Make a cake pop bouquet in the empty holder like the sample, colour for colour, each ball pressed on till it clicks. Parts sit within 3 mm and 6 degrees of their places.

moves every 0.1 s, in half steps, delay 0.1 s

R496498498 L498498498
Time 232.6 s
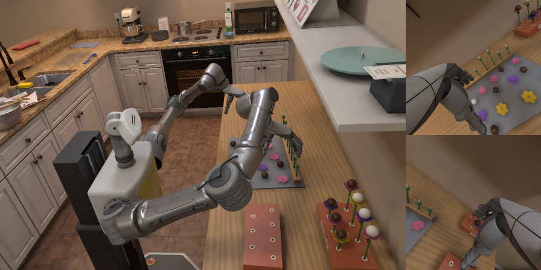C532 R555669479500600500599500490104t509490633i525612635m507613635r489613631e502636400 L526680584500600500401500510104t509510633i525388635m507387635r489387631e443684624

R491498487500502500500
R480498472500504500500
R464498451500508500500 L496496498
R448498429500510500500
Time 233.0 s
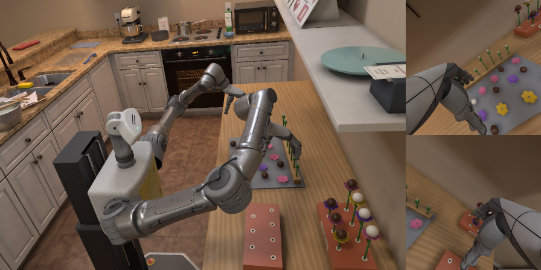C532 R552669475500600500599500488104t509490633i525612635m507613635r489613631e501636397 L526680584500600500401500510104t509510633i525388635m507387635r489387631e443684624

R439498414500510500500
R436498406500512500500
R434498404500514502500e453478418
R434498406500514502500e445476419
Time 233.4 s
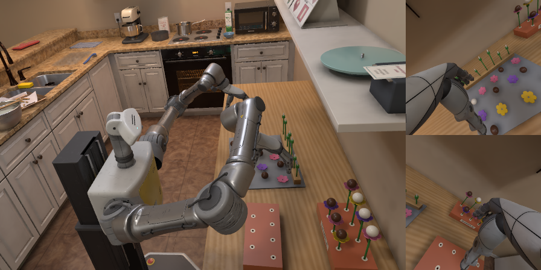C532 R539669454501600500598499478104t509490633i525612635m507613635r489613631e493633375 L526680584500600500401500510104t509510633i525388635m507387635r489387631e443684624

R432496408500514502500
R432496406498514502500e438486424
R434498404498512502500e426480425
R432498404500512502500e424490425
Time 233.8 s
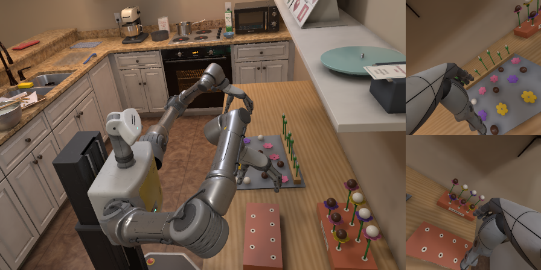C532 R525669434501600500595499469104t509490633i525612635m507613635r489613631e479629358 L526680584500600500401500510104t509510633i525388635m507387635r489387631e443684624

R434498408500512502500e428504429
R438498410500512502500e428510433
R448498425500510502500
R461498446500508502500
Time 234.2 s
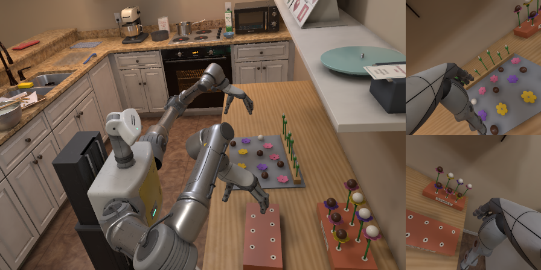C532 R512669416501600501592499461104t509490633i525612635m507613635r489613631e463631343 L526680584500600500401500510104t509510633i525388635m507387635r489387631e443684624

R477498468498506502500
hold
hold
R498500498
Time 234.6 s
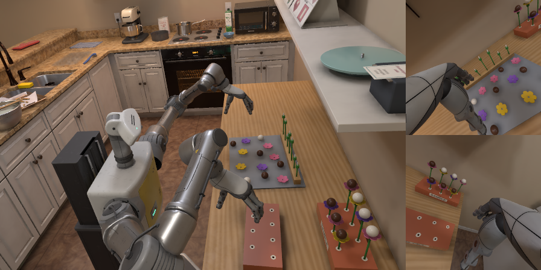C532 R510668412500600500591500458104t509490633i525612635m507613635r489613631e460631340 L526680584500600500401500510104t509510633i525388635m507387635r489387631e443684624

hold
B495500494
B482499479
B466498461
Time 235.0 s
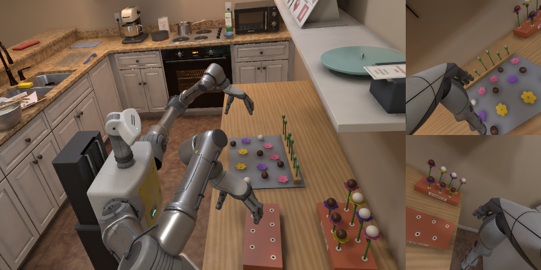C532 R507669409499600499590500456104t509490633i525612635m507613635r489613631e453631339 L527680581499600500401499513104t509510633i525388635m507387635r489387631e444684623

B455498449
B452498446
B457498451
B471498465
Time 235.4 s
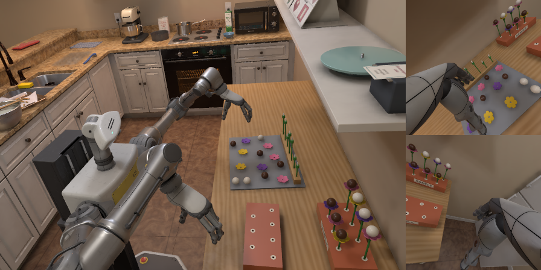C532 R477668396501600500583499444104t509490633i525612635m507613635r489613631e422631334 L521679563500600500403500526104t509510633i525388635m507387635r489387631e446684618

B487499484
hold
hold
hold
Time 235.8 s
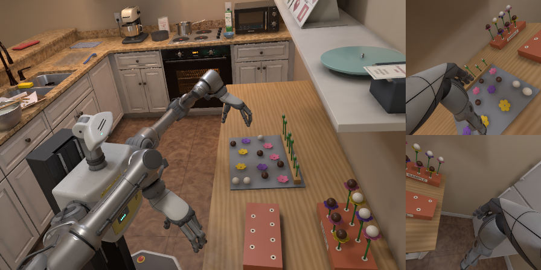C532 R471669393500600500581500441104t509490633i525612635m507613635r489613631e406631334 L522680558499600500405499530104t509510633i525388635m507387635r489387631e448684615

hold
hold
R496498500
hold
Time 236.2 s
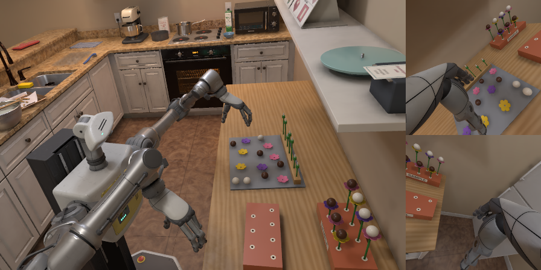C532 R469668393500600500581500441104t509490633i525612635m507613635r489613631e406631334 L521680558500600500405500530104t509510633i525388635m507387635r489387631e448684615

hold
hold
hold
R496496498
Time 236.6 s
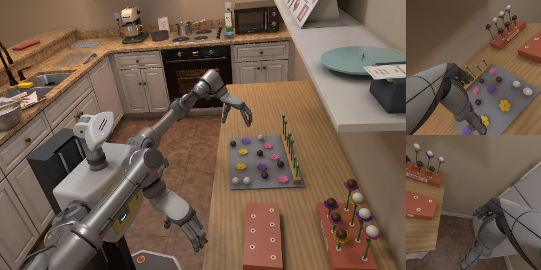C532 R470668393500600500581500441104t509490633i525612635m507613635r489613631e406631334 L521680558500600500405500530104t509510633i525388635m507387635r489387631e448684615

R498494498
R498490500e502492500 Le500498500
R496486500e502486500 L498500500e498496500
R496484500e502482498 Le498496500
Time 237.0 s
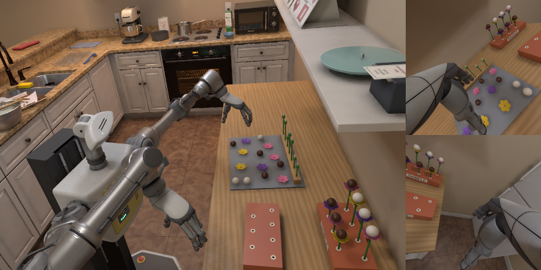C532 R470667393500600500581500441104t509490633i525612635m507613635r489613631e406630334 L521680558500600500405500530104t509510633i525388635m507387635r489387631e448684615

R498482498e502482500 Le498496500
R498476498e502478500 Le498494500
R496472498e502476500 Le496494500
R496470500e502472500 L496498498e496492500
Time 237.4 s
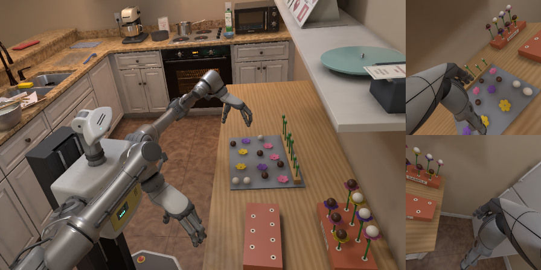C532 R470662393500600500581500441104t509490633i525612635m507613635r489613631e406625334 L521680559500600500405500530104t509510633i525388635m507387635r489387631e447683615

R496468500e502470500 Le494492499
R498466500e502466500 Le494492499
R498464498e502464500 Le492490499
R498460498e502462500 Le490490499
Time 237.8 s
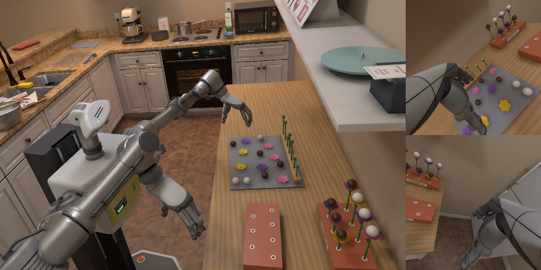C532 R470654393500600500581500441104t509490633i525612635m507613635r489613631e406617334 L521680558500600500405500530104t509510633i525388635m507387635r489387631e445682615

R496458498e502460500 Le490488499
R496456500e502460500 Le490488499
R496456500e502460500 Le490488499
R498454500e502460500 Le490488499
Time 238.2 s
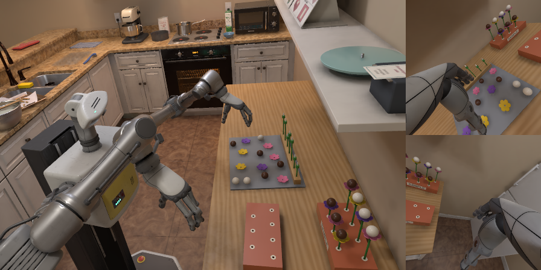C532 R470645393500600500581500441104t509490633i525612635m507613635r489613631e406608334 L521680558500600500405500530104t509510633i525388635m507387635r489387631e443680615

R498454498e502460500 Le490486499
R496454498e502460500 Le488486497
R496452498e502458500 Le488484497
R496456500e502458500 Le488484497
